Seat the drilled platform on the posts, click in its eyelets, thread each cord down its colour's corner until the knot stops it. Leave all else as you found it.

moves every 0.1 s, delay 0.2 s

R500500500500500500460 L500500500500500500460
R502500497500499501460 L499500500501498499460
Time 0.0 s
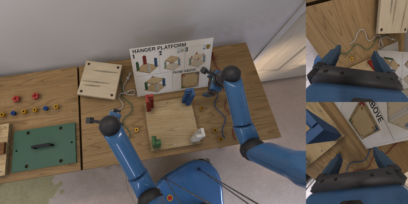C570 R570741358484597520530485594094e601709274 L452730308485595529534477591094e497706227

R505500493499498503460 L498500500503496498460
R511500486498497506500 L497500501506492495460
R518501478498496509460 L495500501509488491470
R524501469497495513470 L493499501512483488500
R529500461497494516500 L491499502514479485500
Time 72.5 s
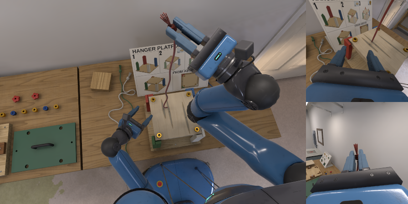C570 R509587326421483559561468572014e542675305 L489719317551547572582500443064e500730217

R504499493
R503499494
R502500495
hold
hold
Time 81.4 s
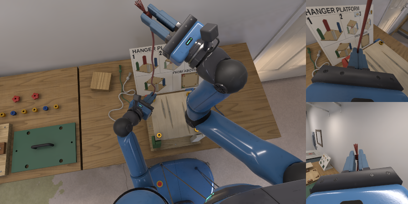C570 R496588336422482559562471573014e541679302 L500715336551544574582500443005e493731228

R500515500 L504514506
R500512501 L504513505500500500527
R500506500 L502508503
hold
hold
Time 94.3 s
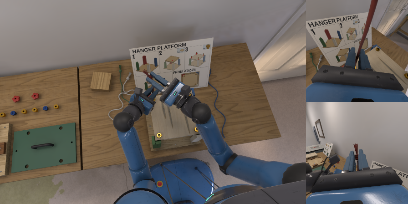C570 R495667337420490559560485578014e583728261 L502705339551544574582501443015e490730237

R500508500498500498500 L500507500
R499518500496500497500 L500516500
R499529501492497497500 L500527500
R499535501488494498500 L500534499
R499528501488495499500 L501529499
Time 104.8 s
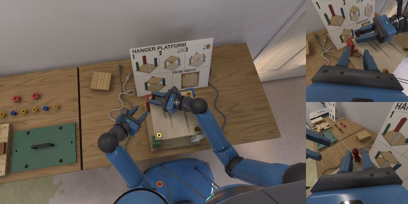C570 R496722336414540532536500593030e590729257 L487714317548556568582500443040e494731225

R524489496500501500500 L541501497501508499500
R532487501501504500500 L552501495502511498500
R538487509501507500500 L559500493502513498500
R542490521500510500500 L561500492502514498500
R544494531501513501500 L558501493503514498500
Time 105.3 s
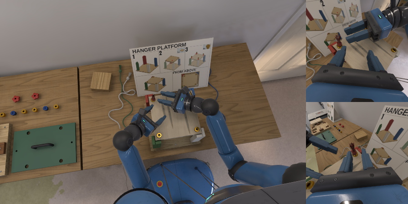C570 R509717335416540536540499592030e594730253 L508715315558554561572500431064e496731220

R546498539501515501500 L542503496502509498500
R547500542501516500500 L522503500501502498500
R548500543501516500500 L496504507501494498500
R548501543501516500500 L473505513502487498500
R548501543501516500500 L461505514501483498500
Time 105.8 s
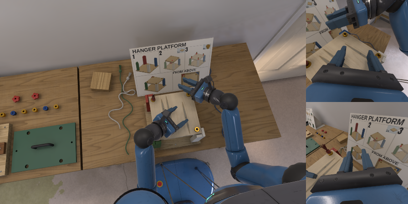C570 R535714354428539557562499579030e597730253 L530716314568550554562500422064e494730215

R549500543501515500500 L459505512500483499500
R549500543501515500500 L468503509501487500500
R549501543501514500500 L480502506501492500500
R549501542500513500500 L491501503500496500500
R549501541500513500500
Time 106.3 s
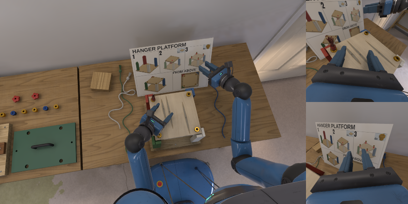C570 R562715377446537576581498558030e598729261 L512719320552547571581500441064e497729210

R549501541500513500500 L500500500
R549501541499512499500
R545503540498510499500
R539508538497509500500
R526517533495507500500
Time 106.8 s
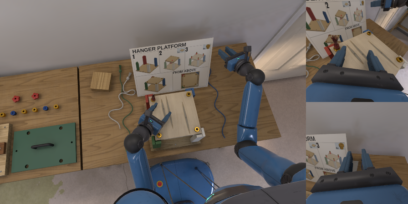C570 R589715399464538585592499539030e602725275 L510719320551547572582500443064e497729210

R510527528492504500500
R494539523490501500500
R481548519488499500500
R474553516486498500500
R473553514485498500500
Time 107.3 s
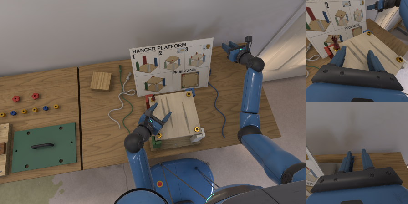C570 R596731415470550581595504532030e605719289 L511719320550547572582500443064e497729210

R476546511486498500500
R480537507487498499500
R486525504491498499500
R491514502494499499500
R496506500
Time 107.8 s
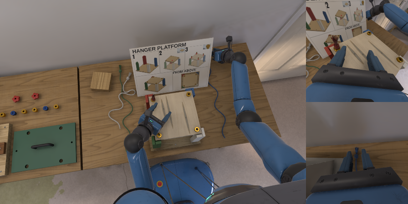C570 R584755422467569565593512534030e601709303 L510719321550547572582500443064e497729210

R499500499499500500500
hold
R500500500
hold
hold
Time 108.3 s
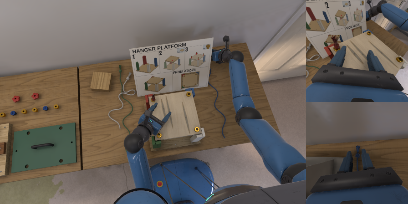C570 R582758422467571562593513534030e601706306 L510719320551547572582500443064e497729210

R498503501
R497507502
R494513503
R492518505500499501500
R493519505
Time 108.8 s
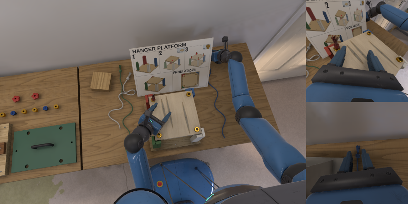C570 R581760423467571562593513534030e600705307 L510719320551547572582500443064e497729210

R495517504
R498512503
R500506501500501499500
R500502500
R500500499500500500500
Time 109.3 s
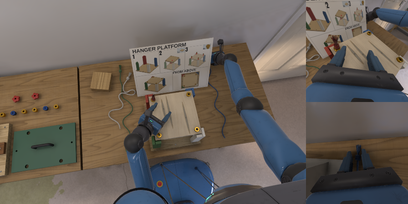C570 R579769425466571562593514534030e599697314 L510719321551547572582500443064e497729210

R500500500
R500500500500500500483
hold
hold
hold
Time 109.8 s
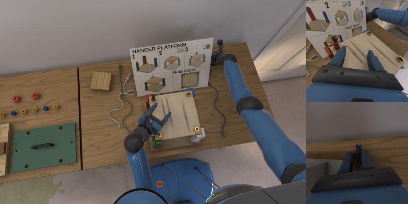C570 R578769425467571562593514534030e599697315 L510719320551547572582500443064e497729210

hold
hold
R500500500500500500494
hold
hold
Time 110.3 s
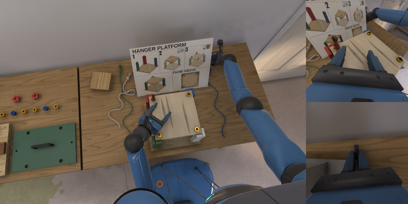C570 R578769425467571562593514534015e599697315 L510719320551547572582500443064e497729210

R501499500
R501498500501500500507
R502497500502500501500
R503495500503500501500
R505493499504501502500
R506490498504501502500
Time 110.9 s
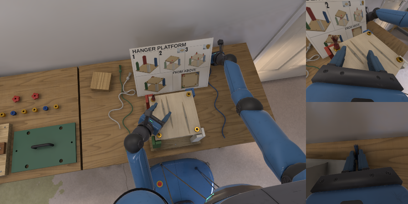C570 R579769425466570563593514534014e599698314 L510719320551547572582500443064e497729210

R506486495504500503500
R507481493505500504500
R509477490505500504500
R509472488505500505500
R510466484505500506500
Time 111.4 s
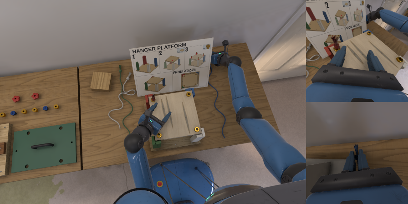C570 R582762423464563569593515534014e601707305 L510719320551547572582500443064e497729210

R511461479506499506500
R511455473506498506500
R511450469506497505500
R510446465506496505500
R510444463505495504500
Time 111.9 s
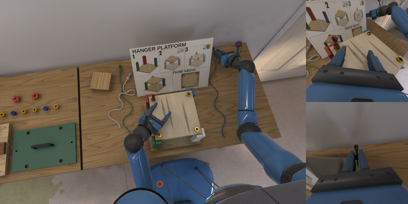C570 R588742413458552574591521537014e605718290 L510719321551547572582500443064e497729210

R509442460505494503500
R508440458505494502500
R508440458505494500500
R507440459506493498500
R506441461507493497500
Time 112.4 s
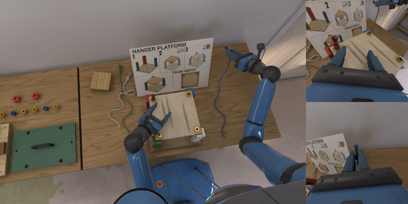C570 R593710391448541575586522547014e608724278 L510719320551547572582500443064e497729210

R506442463509494496500
R504441465511495496500
R502442468512495495500
R500442471513494495500
R498442473514494495500
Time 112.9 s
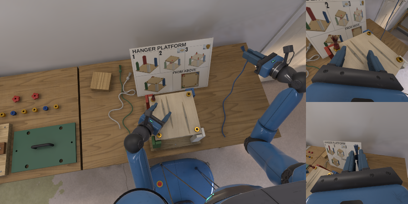C570 R597678369443533575581508558014e613722280 L510719320551547572582500443064e497729210

R496441476516493495500
R493441478517492495500
R491440480517491497500
R489439481517490498500
R485439481516488498500
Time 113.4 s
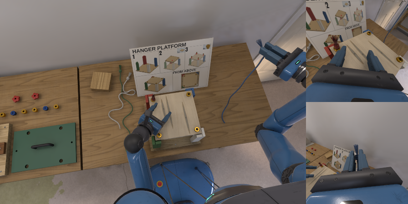C570 R595649355438520576574485565014e624713293 L510719320551547572582500443064e497729210

R482440480516487499500
R480443480515488500500
R478447480514488500500
R475452480513488499500
R473457480511490499500
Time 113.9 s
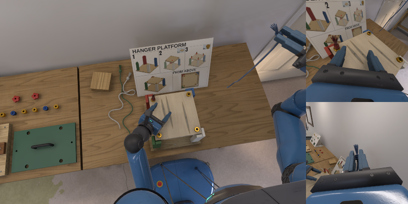C570 R586613343422499563557459571014e634693309 L511719320551547572582500443064e497729210

R470463481510491499500
R468467483509492499500
R466472486508493500500
R465476488507494501500
R464480491505496501500
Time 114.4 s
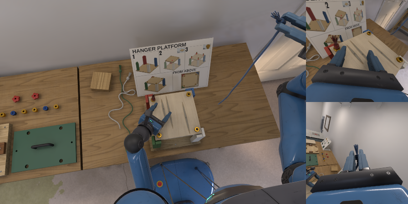C570 R570590332411490545542442570014e629673323 L511719320550547572582500443064e497729210

R465485494504498501500
R466489495503499502500
R468492495502500502500
R470496495500501502500
R473497495499501503500
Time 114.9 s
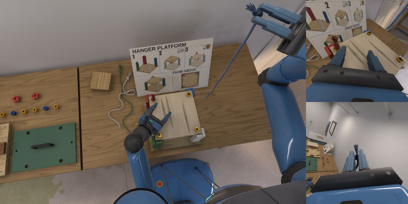C570 R551580328409484538538437567014e606665331 L510719320550547572582500443064e497729210

R476498497498501502500
R478499499497501502500
R481500500497501502500
R484501501497501501500
R487500502497500500500
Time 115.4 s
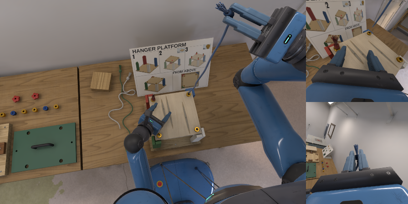C570 R537578326410482539542439568014e584664330 L510719320551547572582500443064e497729210

R490501502497500500500
R495505502498501501500
R498509501499500501500
R499513500498500501500
R500516501498500501500
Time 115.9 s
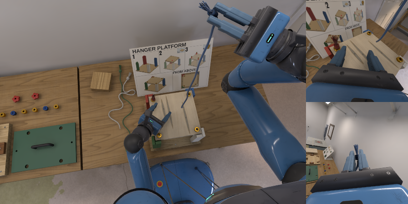C570 R529580327411482541544444571014e574666327 L510719320551547572582500443064e497729210

R499513500
R499509500499500500500
R500506500
R500505499
R500503499
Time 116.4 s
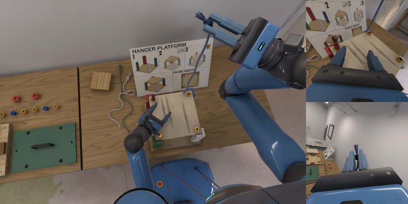C570 R529586328411482542544447572014e574674324 L510719320551547572582500443064e497729210

R500502500
hold
hold
hold
hold
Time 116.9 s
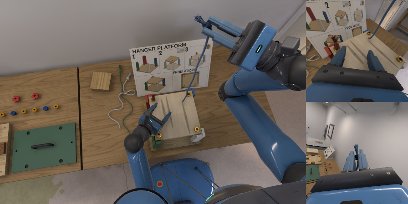C570 R528588328411483542544447572014e574675324 L510719320551547572582500443064e497729210

hold
hold
hold
hold
hold
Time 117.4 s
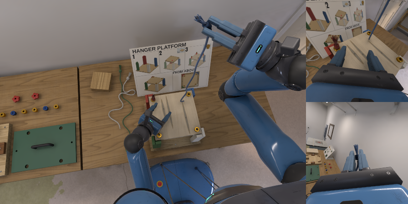C570 R528588328411483542544447572014e575675324 L510719320551547572582500443064e497729210

hold
hold
hold
hold
hold
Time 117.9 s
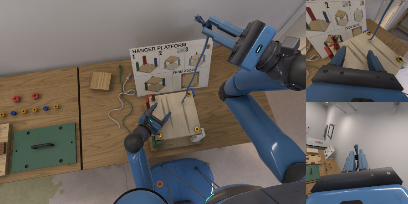C570 R528588328411483542544447572014e575675324 L510719320551547572582500443064e497729210

hold
L505500502
L511501504
L521503508499501500500
L530504511
L536504515500501500500
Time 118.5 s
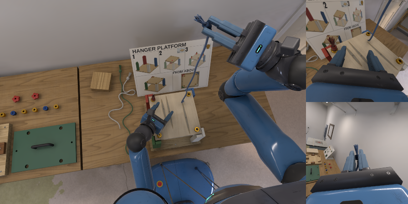C570 R528588328411483542544447572014e575675324 L513719321551547572582500443064e496729210

L538503517500501500492
L534501518501500500500
L527500517
L517500513501499499500
L509500509
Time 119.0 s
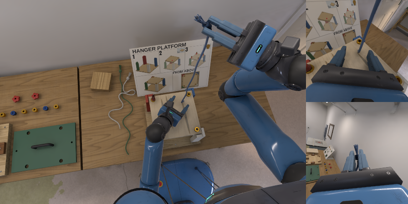C570 R528588328411483542544447572014e574675324 L533721331551548571581500442058e492731218

L504499504501499500500
hold
hold
hold
L498501498500501499480
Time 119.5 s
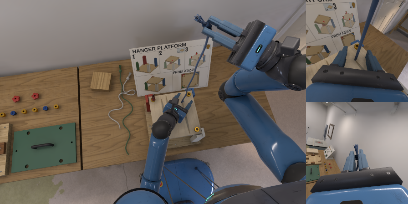C570 R528588328411483542544447572014e575675324 L537721334550547573582501443056e492731222

L497502496501503499500
L496503494502505498500
L494504493503505497500
L495503494503504498500
L497501496502503498500
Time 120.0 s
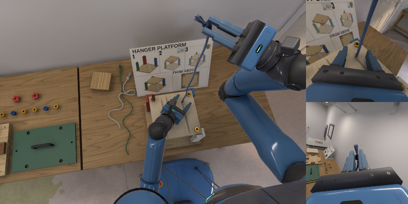C570 R529588328411483542544447572014e575675324 L536722332554545571580500439056e492731220

L498500498
hold
hold
L500499500500500500464
hold
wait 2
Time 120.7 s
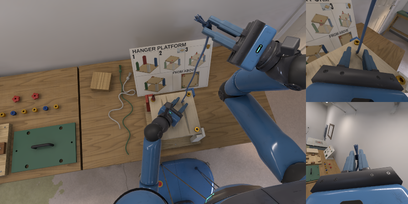C570 R529588328411483542544447572014e575675324 L534723331559541570577499436036e492730216

hold
hold
hold
hold
hold
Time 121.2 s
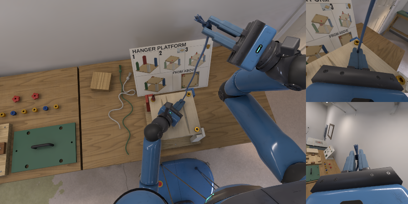C570 R528588328411483542544447572014e575675324 L534723331559541570577499436005e492730216

hold
R502499502 L501496500500500501500
R504498504 L502492502499501503500
R506497508499500501500 L506490507495502507500
R509495513498500501500 L510489512490502510500
R511494517497499501500 L513491517485500512500
R513494519497499501500 L513495519482498513500
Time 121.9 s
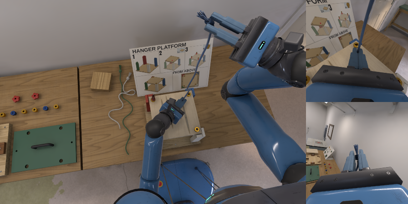C570 R530587330411482542544448573014e577675325 L536719333557549566575502434005e493731222

R514494518497499502500 L510498514486497510500
R512495516497499502500 L506500507491497506500
R508497510498500502500 L502502502
R505500506498500501500 L500503501
R502505503498500501500 L501505501
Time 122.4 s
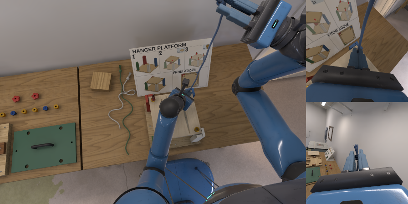C570 R537584340411483541544454577014e587674327 L541718340544572554578499437005e499728249

R501508502498500501500 L502507502
R501508501 L502508503
R501507501499499500500 L503507503
R500505500 L503505502
R500503499 L502504501500500500539
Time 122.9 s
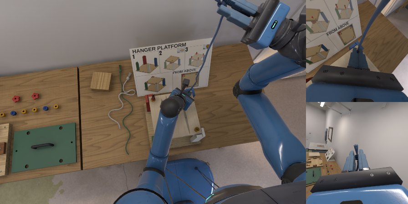C570 R538587342411482542545456578014e590677326 L541721341544572554578499437005e499728249

hold
hold
hold
hold
hold
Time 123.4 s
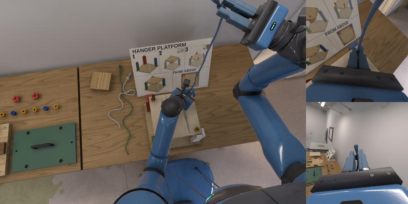C570 R538589342411483541544457578014e590679326 L542723342544572554578499437015e499728248

hold
hold
hold
hold
hold
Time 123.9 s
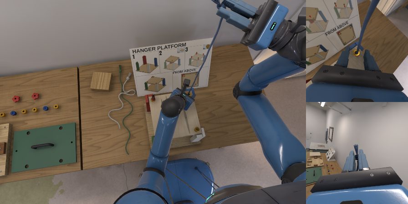C570 R538589342411483541544457578014e590679326 L542723342544572554578499437044e499728248

hold
hold
L501492502508501495500
L503485503516501489500
L502483503518500486500
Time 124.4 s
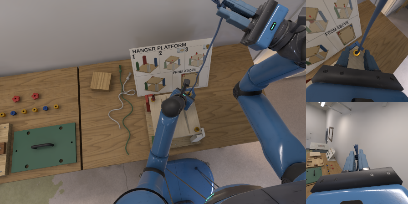C570 R539589342411483541544457578014e590679326 L543722342545570555578500437044e499728248

L501482502516499487460
L501489501510499492460
L501497501504500497460
L500500501501500499466
hold
